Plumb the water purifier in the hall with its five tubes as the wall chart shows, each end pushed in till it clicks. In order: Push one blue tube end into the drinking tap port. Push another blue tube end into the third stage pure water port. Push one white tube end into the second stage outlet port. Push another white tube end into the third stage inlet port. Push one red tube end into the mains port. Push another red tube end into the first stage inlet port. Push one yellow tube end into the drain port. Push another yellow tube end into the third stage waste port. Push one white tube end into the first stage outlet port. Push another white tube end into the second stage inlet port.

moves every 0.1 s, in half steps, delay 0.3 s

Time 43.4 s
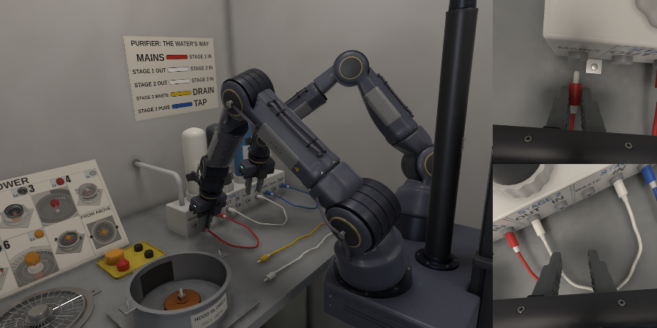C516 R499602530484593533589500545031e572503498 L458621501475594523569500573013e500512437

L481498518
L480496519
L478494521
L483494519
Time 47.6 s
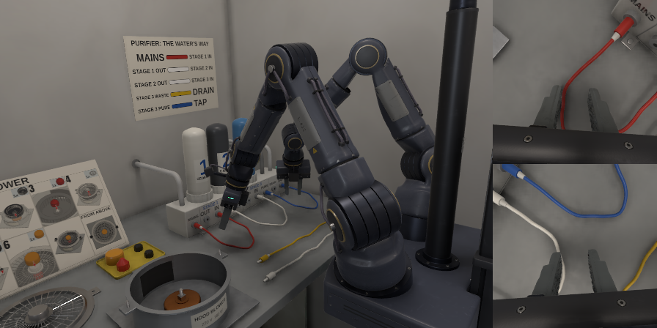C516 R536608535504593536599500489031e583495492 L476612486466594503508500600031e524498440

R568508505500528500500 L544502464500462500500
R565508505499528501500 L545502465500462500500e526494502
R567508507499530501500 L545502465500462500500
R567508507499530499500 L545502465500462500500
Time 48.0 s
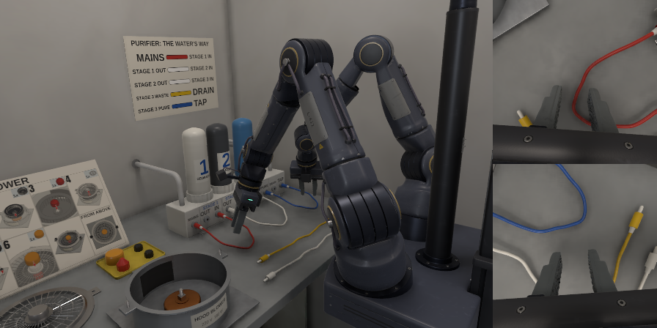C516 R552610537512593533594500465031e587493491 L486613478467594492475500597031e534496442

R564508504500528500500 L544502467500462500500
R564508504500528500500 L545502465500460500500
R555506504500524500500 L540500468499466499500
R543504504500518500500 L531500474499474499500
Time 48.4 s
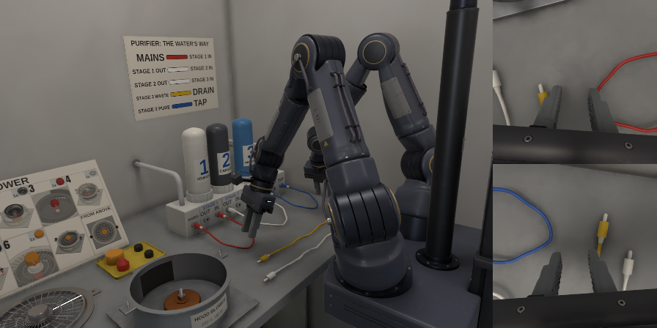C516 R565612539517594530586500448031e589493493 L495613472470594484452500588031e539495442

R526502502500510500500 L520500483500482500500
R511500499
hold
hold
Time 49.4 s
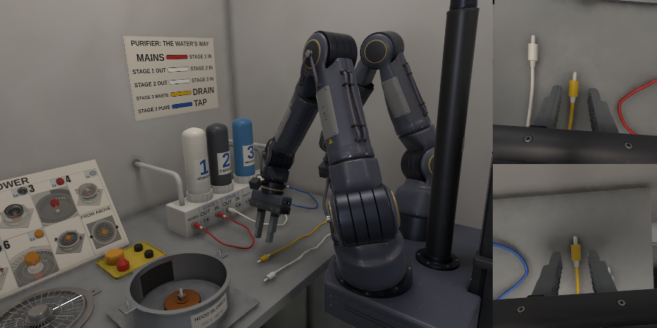C516 R578614540523594526574500433031e592492494 L504614465476594476429500570031e544495442

hold
R500518497500502500500 L501518499
R500538497500504500500 L501538499
R500548500499504499500 L501550499
R500548500500504500500 L503550500500498500500
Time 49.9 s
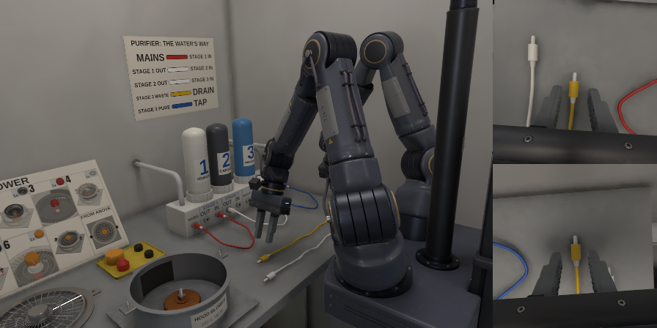C516 R578614540523594526574501433031e590493494 L504614465476594476429500570031e544495443

R501544499500504500500 L503546500
R503536497 L501538499
R501520499 L501520499
R500506497 L501504499
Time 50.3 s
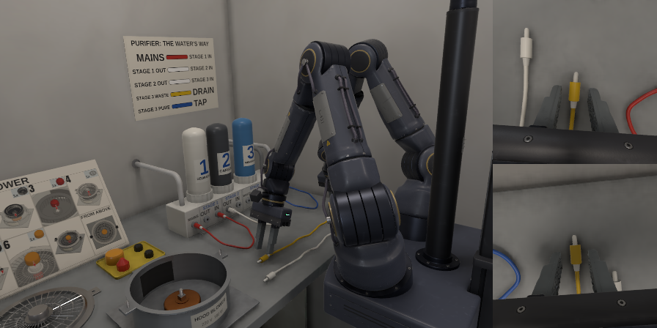C516 R577625540524594525572500430031e578499497 L504625465476594475428500570031e543502453

Re503500506
hold
hold
L501500499
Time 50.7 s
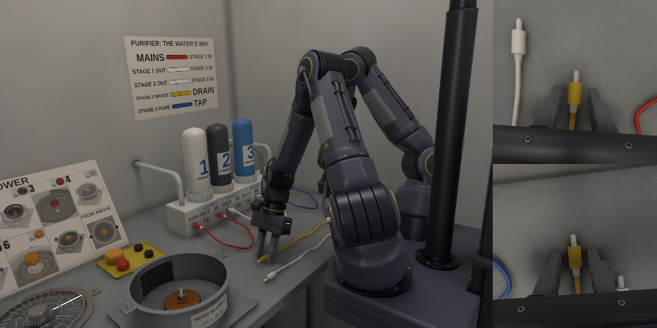C516 R577629540524594524571500430031e576501498 L504629465476594475428500570031e543503455

hold
R501498499500500500469 L501498499500500500469
hold
hold
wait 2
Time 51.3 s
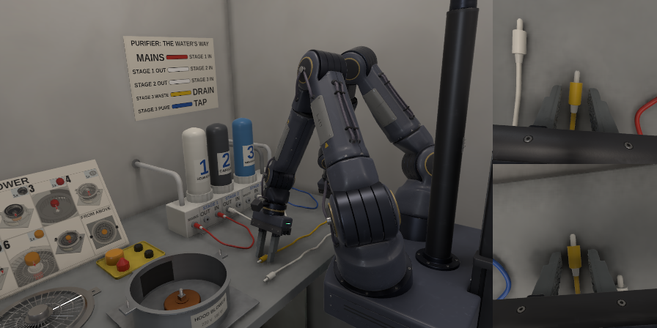C516 R578629540524594524571499430031e576501499 L504629465476594475428500570031e543503455

hold
hold
hold
R499488499500496500500 L501490499500506500500
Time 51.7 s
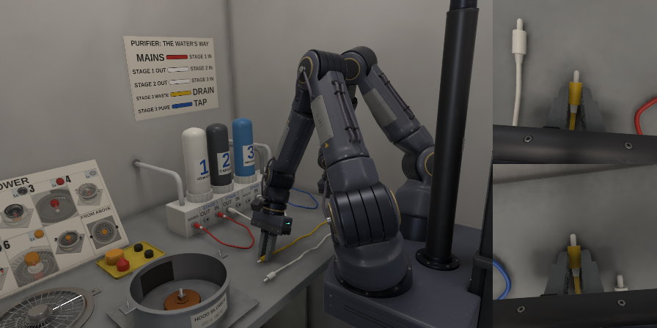C516 R578629540524594524571499430013e576501499 L504629465476594475428500570014e543503455

R497468497500484500500 L501470501500516500500
R496448496501474501500 L504448504500526500500
R494436495501468499500 L505436507500532500500
R492438500500464497500 L502438513501536501500
R486448509500462497500 L498448523501536501500
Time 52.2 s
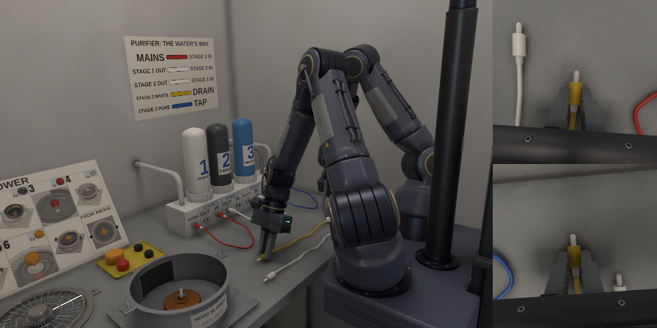C516 R577624540522594526577500436013e583496496 L504625465474594477434500575013e544499449

R481464518500464497500 L496464534501536501500e490484467
R474476525498464496500 L494476546504536501500
R475486531497464494500 L493486553506536503500
R473492535500464494500 L491492557506536503500
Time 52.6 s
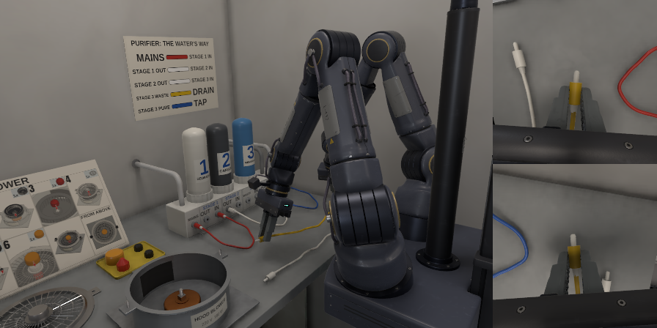C516 R575613540516594531590499456013e594491494 L505614468470594484453499588013e545494440

R472492534500464494500 L493494558507536501500
R470492533500462494500 L493492558507536501500
R470492533501464496500 L496492558507534501500
R469494534501464496500 L496494561507534501500
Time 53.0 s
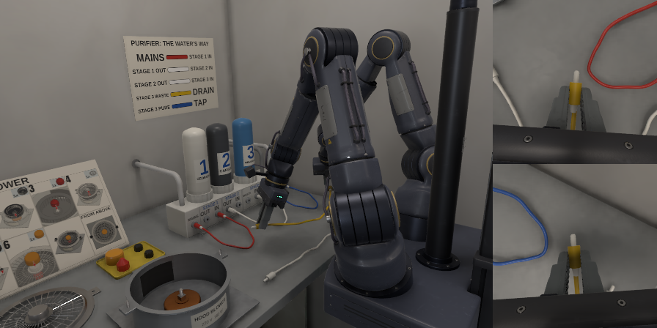C516 R569610547511594533598495482013e598491498 L503610480466594496479496598013e543493438

R465496536500464494500 L496496567507536498500
R462498536500464494500 L498498574507536498500
R455500535503462494500 L500500581507536498500
R452502535504464496500 L504504585507534498500
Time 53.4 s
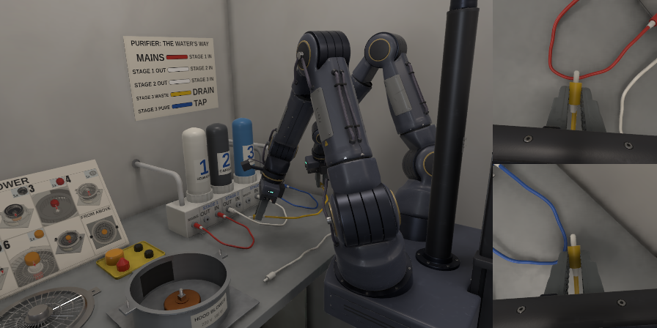C516 R562609556505593536599490513013e597493505 L501609495466593512509491599013e537495440

R445506537503462494500 L506506595507536498500
R444508535503464494500 L508508596507536498500
R441510535504464496500 L509510600506536497500
R440510537504464496500 L511510601507536495500
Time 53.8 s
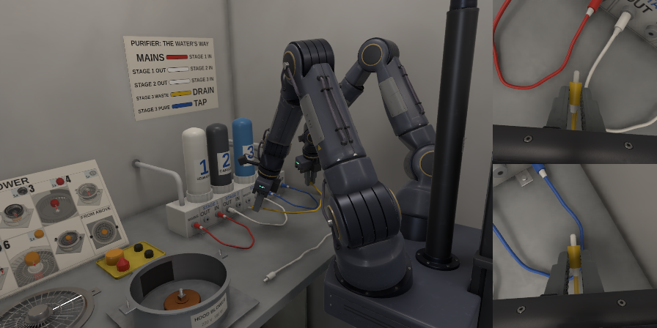C516 R551609564499593537591485539013e593497511 L501610513472593524535486593013e530500447

R442514534503466497500 L508514596507532495500
R445524531503470497500 L504524588506528497500
R456534525504480498500 L502536566504520498500
R470540516503490500500 L496542540503510500500
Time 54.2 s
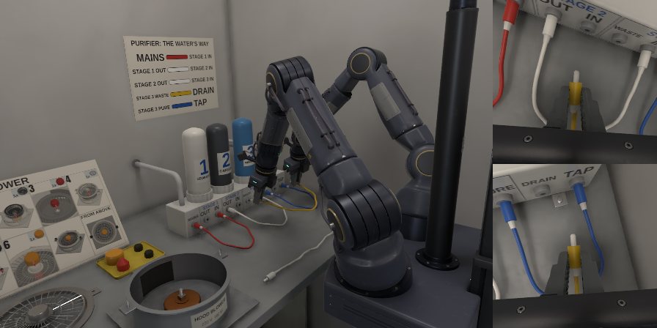C516 R538612572493592538576480562013e588504518 L503612536483592534558482579013e520511455

R483530506 L495532517
R494512500 L499514504
L501502499500500500500
hold
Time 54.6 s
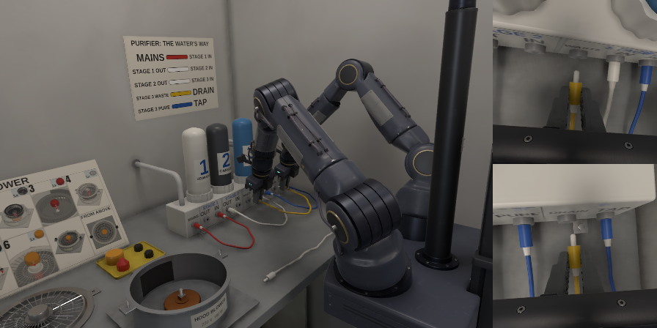C516 R530619577489592538567479571013e582510522 L503619548488592537567480572013e516520462

hold
hold
L500498497
L500496497
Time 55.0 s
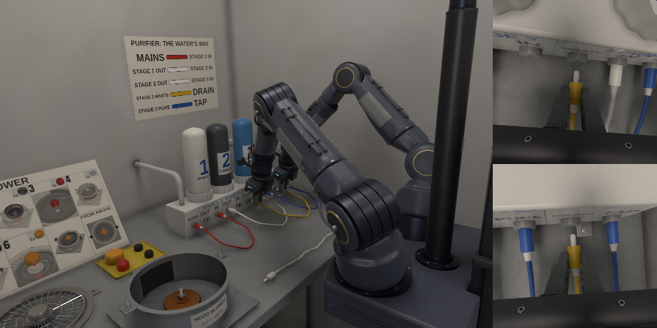C516 R529621577489592538567479571013e581511523 L502621549488592538567480571013e516521463

hold
L500498497
hold
R501500499500498500500
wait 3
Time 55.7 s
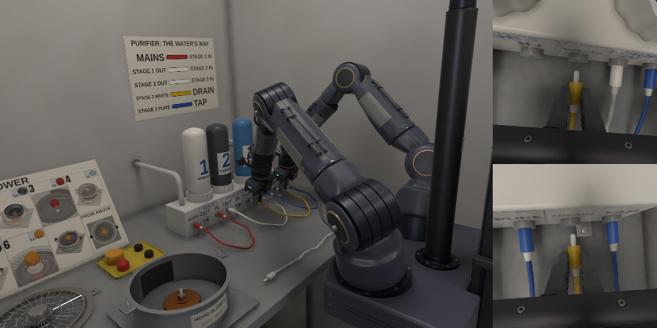C516 R529621577489592538567479571013e581511523 L502621549488592538567480571013e516521463

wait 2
R493496502 L493496505
R485496508 L486496512503500500500
R481498512 L482498516
R481498515 L481498518
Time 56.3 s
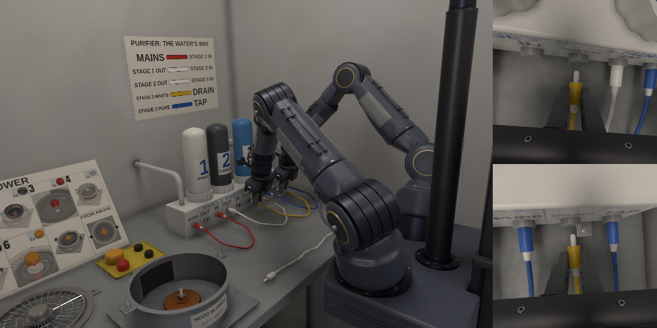C516 R529621577489592538567479571013e581511523 L502621549488592538567480571013e516521463

R481496518500500503500 L478496518
R476494521 L477496520
R480494517 L481496518
R486496512
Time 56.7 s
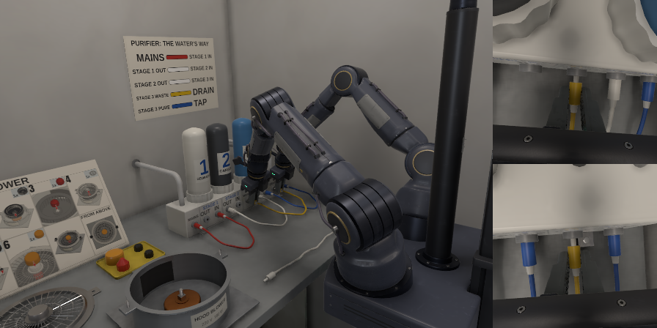C516 R526621580489592538567479571013e580513525 L499621552489592538567479571013e514524464

R497496500 L497498503
R505496494 L504498496
R505496491 L505498494
R505496491
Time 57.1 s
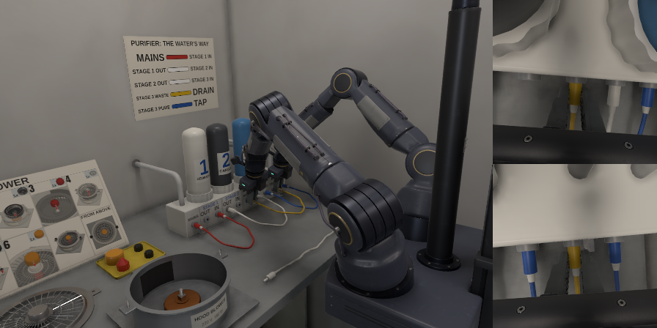C516 R524621581489592537567479571013e579515526 L498621553489592537567479571013e513527465

hold
hold
R501496496500500500500
hold
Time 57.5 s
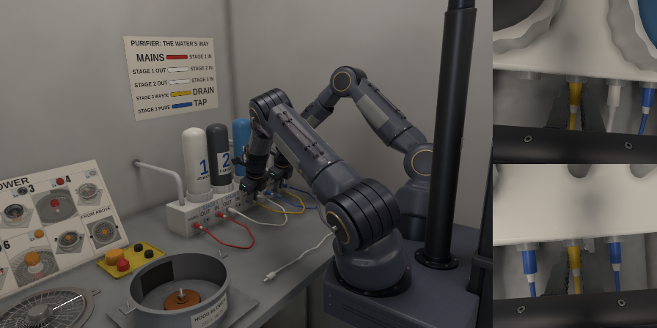C516 R524621581488592538567479571013e579514525 L498621553488591539567479571013e514525464

hold
hold
R500498497
hold
hold
hold
R503498497500500500518 L505498494499502499518
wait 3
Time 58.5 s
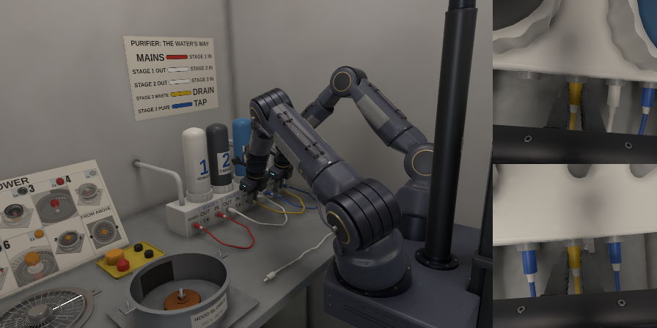C516 R524621581488592538567479571013e580514525 L498621553488591539567479571013e514525464

hold
hold
R500492494 L500492494
R505468483 L502468486500498500500
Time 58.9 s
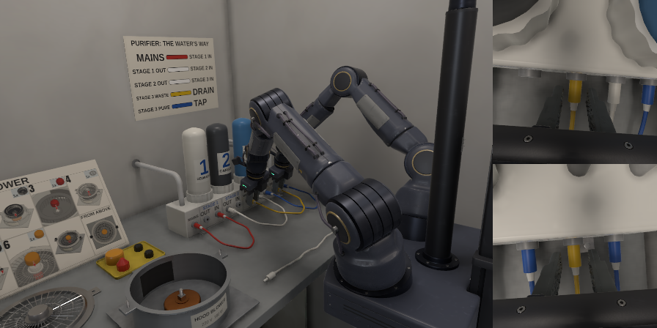C516 R525621581488592538567479571031e580514525 L498621553488592538567479571031e514525464

R513446471500504500500 L506446470500494500500
R526450459499518501500 L506450443499484501500
R537470450497528503500 L505470420497472503500
R541488451497534503500 L504490415496466502500
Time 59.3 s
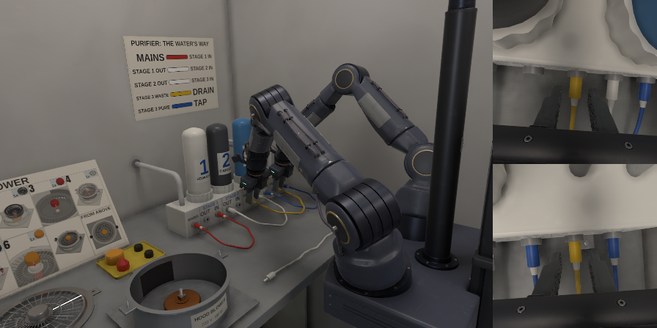C516 R525617579488592538567480571031e581512524 L499617551488592538567479572031e514523463

R543496453497536503500 L503498413496464502500
R543500453497538503500 L503502413494462503500
R543500453497538503500 L504500412494462503500
R542502454497536503500 L506500413493464502500
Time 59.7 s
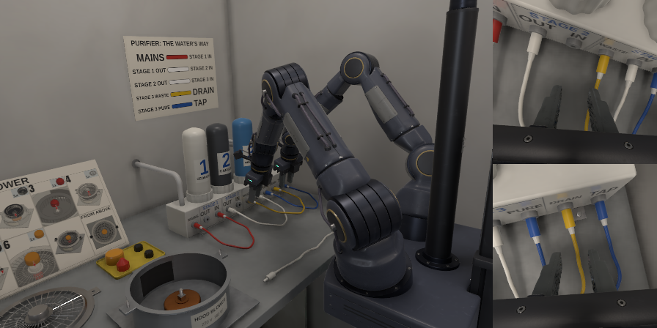C516 R534611568495592538583483553031e584503514 L500612533478592532548481586031e524508454

R542502454497536503500 L503502413494464500500
R543502453499536504500 L504502412494462500500
R543500453499536504500 L506502411494462500500
R542500454499536504500 L507502415494464500500
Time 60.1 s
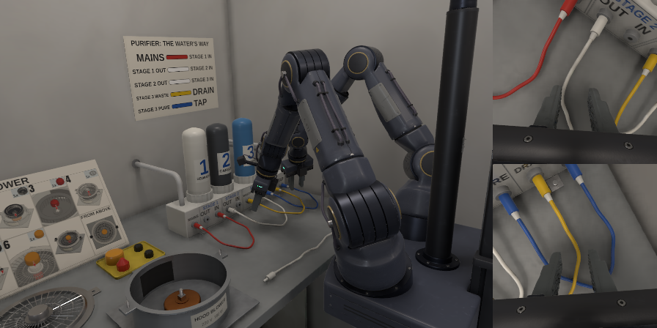C516 R543612559503593537595486529031e585499506 L500612514470593521523485596031e534501450

R542502454499536504500 L507502415494464500500
R540502453499536504500 L507502412494462500500
R540500453500536506500 L506502413494464500500
R542500454500536506500 L507502415493464499500e510488480
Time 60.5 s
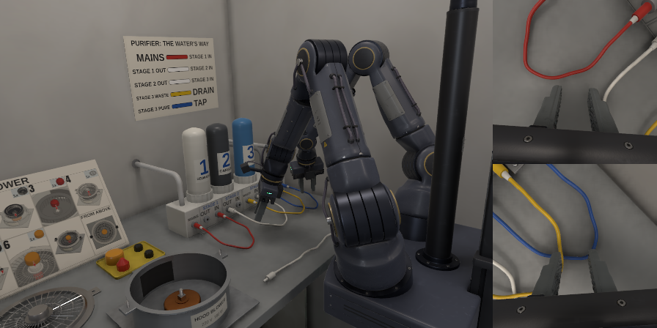C516 R552612549509593535599490502031e586496499 L502613495466593509495489599031e543497445

R542502454502534504500 L508500413494464497500
R543502453500536503500 L508502413496464499500
R541502451500536503500 L510502412496462499500
R540500453502536504500e512490478 L510502415494464497500
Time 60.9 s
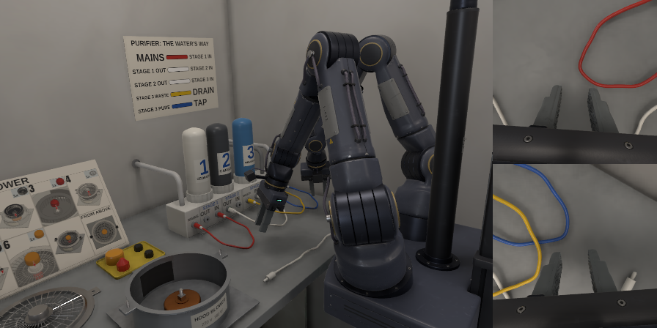C516 R560613540514594532597493478031e587494494 L503613479465594497471493596031e546495442

R542500454502536504500e514490478 L509502416494464497500
R542502454502536504500e512492475 L510500417496464496500
R539502457503534503500e510494474 L510500420496466496500
R531500463503528503500 L508500432497472497500
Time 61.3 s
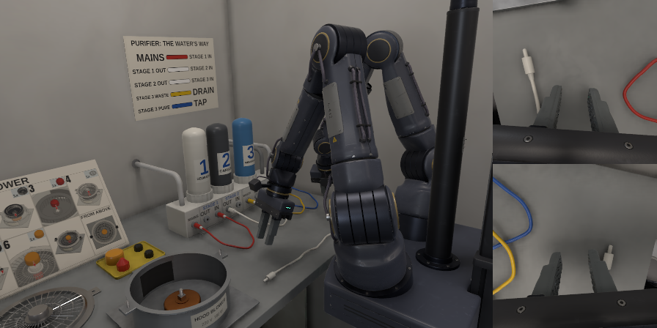C516 R570613529520594528586497450031e590491487 L505614458470594483443497582031e547492436

R524500473501520501500 L506502452499480499500
R513500485 L504500474499488499500
R504500496500502500500
hold
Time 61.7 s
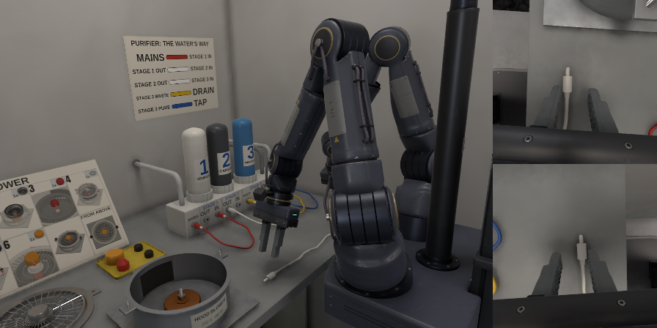C516 R576613522523594526575500433031e592490483 L507614445477594476428500569031e546490432

hold
hold
R501502499 L501502499
R503518500 L501518499
R503536500 L501536499499500501500
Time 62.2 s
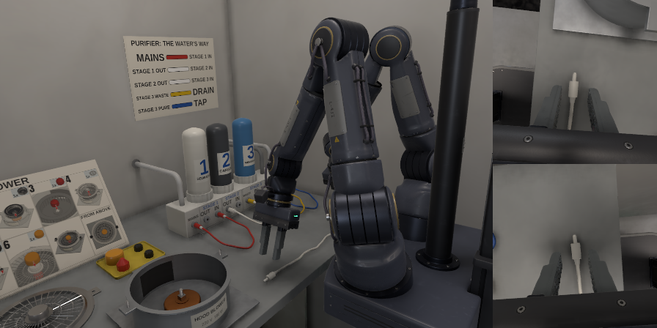C516 R577614521524594525573500432031e593490482 L507614443478594475426500567031e546490431

R503548500500498500500 L501548499
R503552500 L503550500
R501546499 L503546500501500501500
R503536497499498501500 L503536500
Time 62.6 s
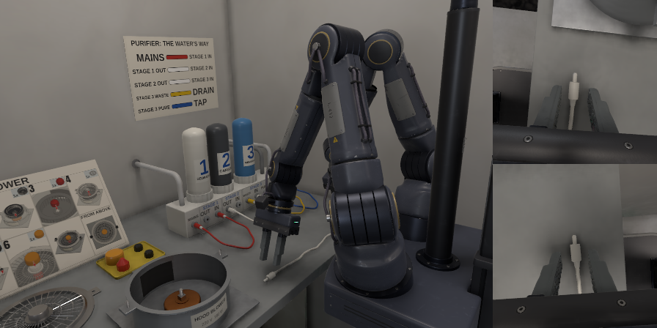C516 R578620521524594525573500432031e584494482 L507621443477594474426500567031e546494441

R501520499 L504520498
R501506499
hold
hold
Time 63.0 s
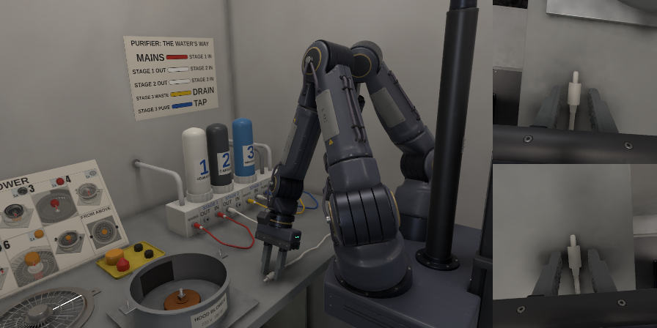C516 R578629521523594525574499433031e574499483 L507629443477594474426500567031e545500451

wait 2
L500500500
hold
L501498501
hold
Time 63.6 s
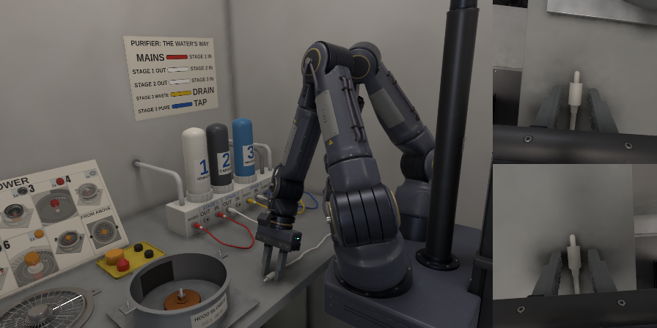C516 R578629521523594525574500433031e574499483 L507629443477594475426500567031e545500450

hold
hold
R501500499500500500469 L501500499500500500469
hold
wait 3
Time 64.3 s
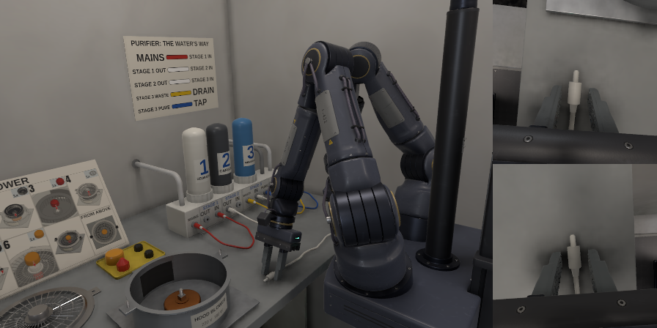C516 R578629521523594525574500433031e574499483 L507629443477594474426500567031e545500451

hold
R500488500500494500500 L500488500500506500500
R499468499500484500500 L501468501500516500500
R496448496501476501500 L504450504500526500500
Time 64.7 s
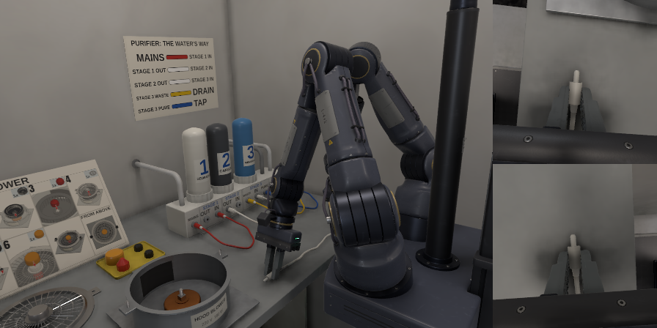C516 R578629521523594525574500433013e574499483 L507629443477594474426500567013e545500451

R494436495503468500500 L503438506500532500500
R489440498501464499500 L498438511499536501500e506462413
R478448504500464500500 L491448519499538501500
R465462512500464500500 L480462528499538501500
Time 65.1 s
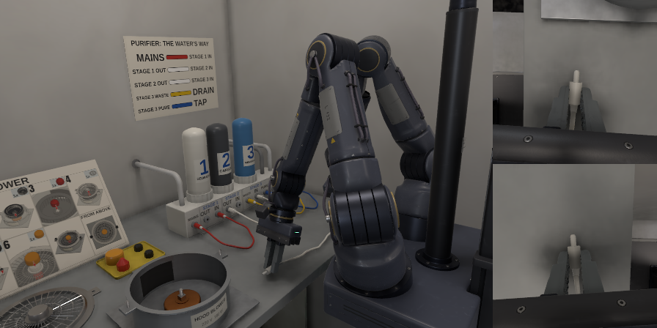C516 R577623521520594527581500441013e582494481 L508623444474594477434500575013e547495443

R454478515501464499500 L472478534500536500500
R446488518501464499500 L465486541500536500500
R442492520500464500500 L463492544500536500500
R443492521499464501500 L463492544500536500500
